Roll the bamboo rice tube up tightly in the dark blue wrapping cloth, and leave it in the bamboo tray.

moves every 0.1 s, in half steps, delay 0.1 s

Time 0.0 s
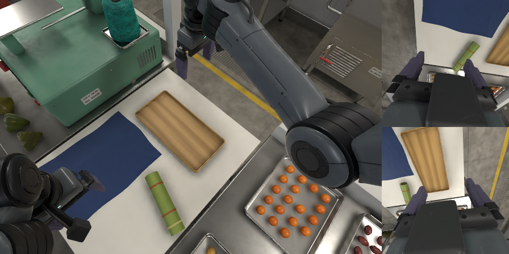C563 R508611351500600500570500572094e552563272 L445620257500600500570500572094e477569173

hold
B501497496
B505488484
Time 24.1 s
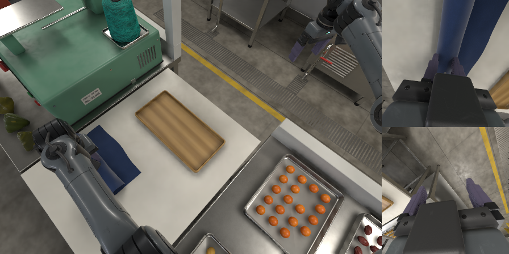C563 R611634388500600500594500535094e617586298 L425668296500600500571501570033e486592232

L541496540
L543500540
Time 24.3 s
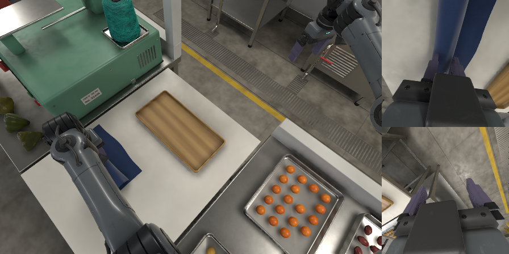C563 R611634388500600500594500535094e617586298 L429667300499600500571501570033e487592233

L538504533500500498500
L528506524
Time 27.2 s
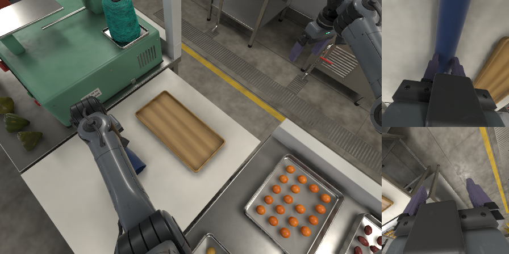C563 R611634388500600500594500535094e617586298 L442667312500600500571500571033e490591238

L544504538
L542506536
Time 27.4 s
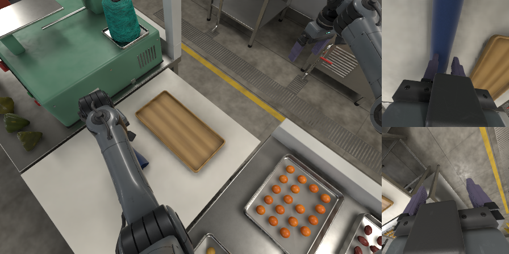C563 R611634388500600500594500535094e617586298 L446666317500600500571500570033e491591240

L535510531
L528510522
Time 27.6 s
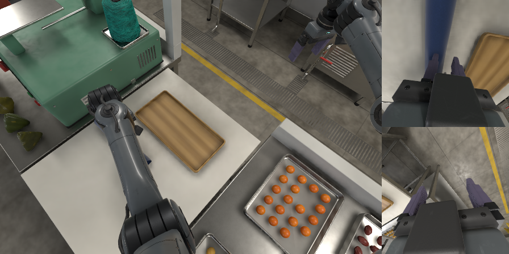C563 R611634388500600500594500535094e617586298 L451666321500600500571500570033e492590243

L516502510
L504492499500502500540
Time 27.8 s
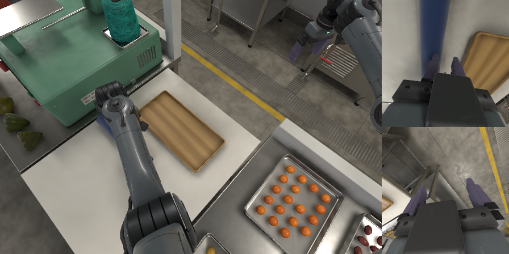C563 R611634388500600500594500535094e617586298 L454667324500600500571500570033e492589245

L490478489
L479470481
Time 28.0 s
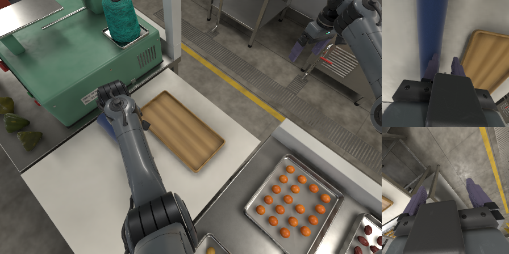C563 R611634388500600500594500535094e617586298 L454666324500600500571500570033e492590245

L469478472
L467492471
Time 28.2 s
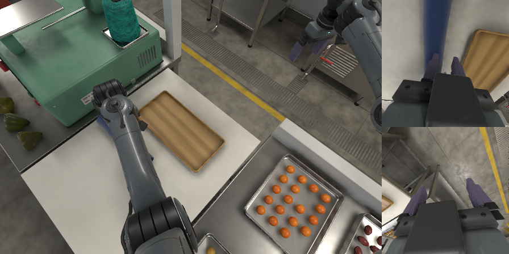C563 R611634388500600500594500535094e617586298 L452663322500600500572500570033e492590242

L481498481
L493498495
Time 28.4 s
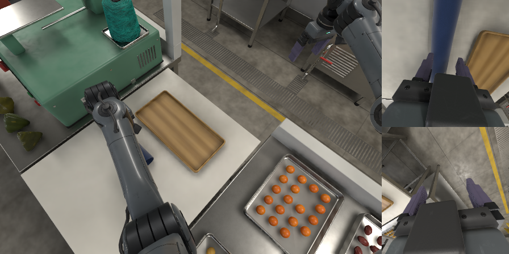C563 R611634388500600500594500535094e617586298 L449662319500600500572500570061e492591240

hold
hold
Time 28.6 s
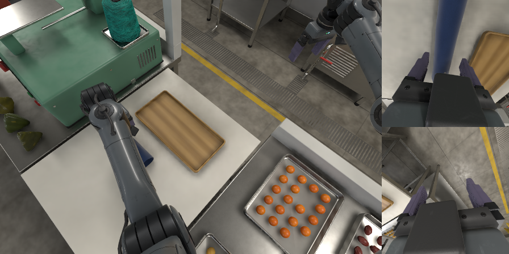C563 R611634388500600500594500535094e617586298 L448662318500600500572500570073e492591240

hold
hold
L494516501500496498500
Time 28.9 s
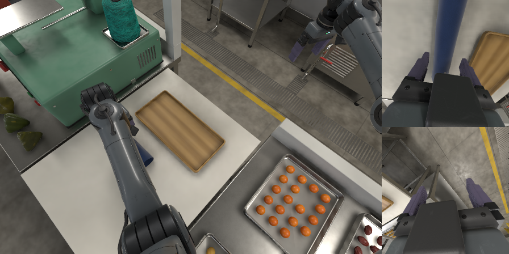C563 R611634388500600500594500535094e617586298 L448662318500600500572500570073e492591240

L488534502500494498500
L490546502500496500500
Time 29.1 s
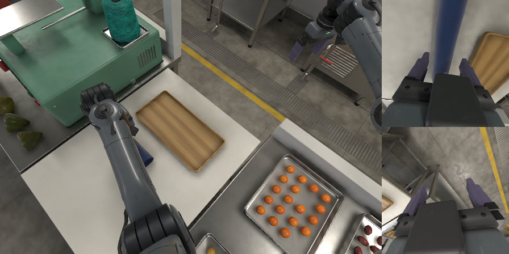C563 R611634388500600500594500535094e617586298 L447663318500600500571500571073e491591241

L496554501
L500550500
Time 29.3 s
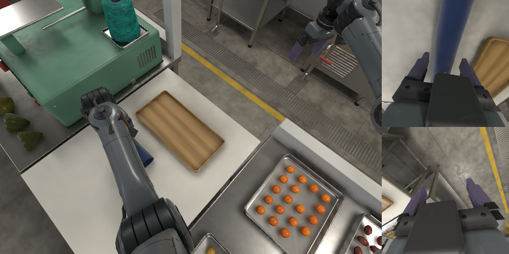C563 R611634388500600500594500535094e617586298 L446668318500600500570500572073e490590243

L500538500
L500520500
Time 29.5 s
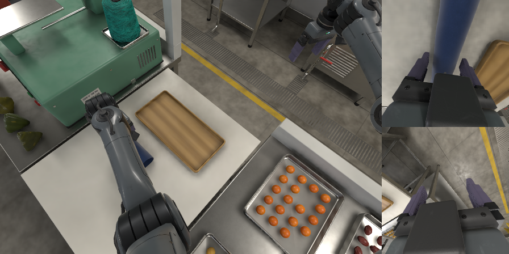C563 R611634388500600500594500535094e617586298 L446674318500600500569500572073e489589245

hold
L500500500
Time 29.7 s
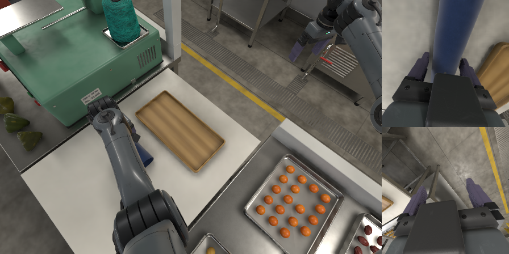C563 R611634388500600500594500535094e617586298 L446677318500600500569500572073e489588246

L500500500500500500460
L500500500500500500460
L500500500500500500460
hold
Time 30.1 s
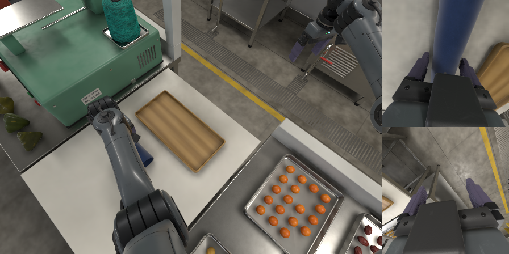C563 R611634388500600500594500535094e617586298 L446677318500600500569500572073e489589246

L500500500500500500460
L500500500500500500460
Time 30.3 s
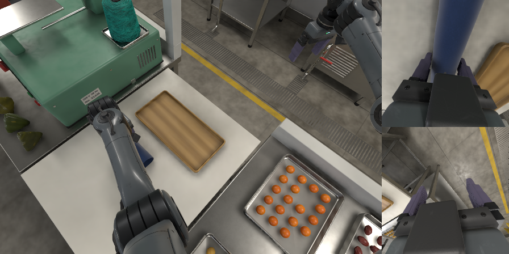C563 R611634388500600500594500535094e617586298 L446677318500600500569500572054e489589246

L500500500500500500490
L500500500500500500490
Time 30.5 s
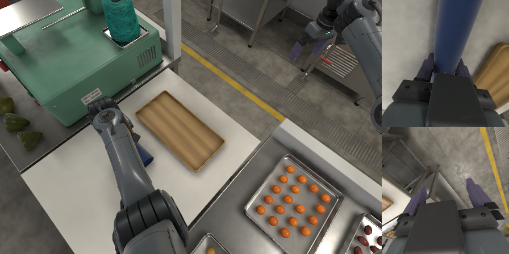C563 R611634388500600500594500535094e617586298 L446677318500600500569500572051e489589246

L500500500500500500490
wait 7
L500480500
L504460499
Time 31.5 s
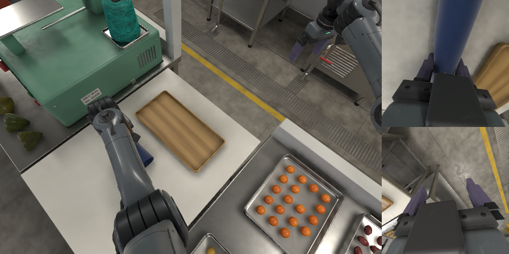C563 R611634388500600500594500535094e617586298 L446676318500600500569500572051e489589246

L521446507
L545444515
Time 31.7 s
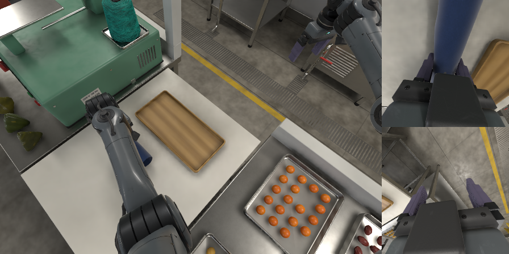C563 R611634388500600500594500535094e617586298 L447671318500600500569500572051e490589244

L570464521
L589488524
